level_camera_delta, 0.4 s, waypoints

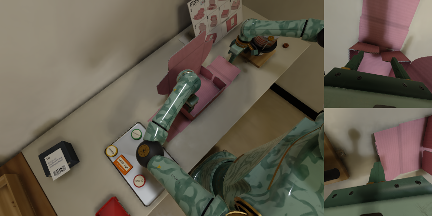R 373 780 616, -8 99 -8, -72 -12 -68, 0. L 82 739 328, 0 100 2, -69 -1 73, 78. Base. Camera 827, -3 92 39, 100 3 0

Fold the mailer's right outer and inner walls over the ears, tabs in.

R470470476483500517500 L498514498498498500502
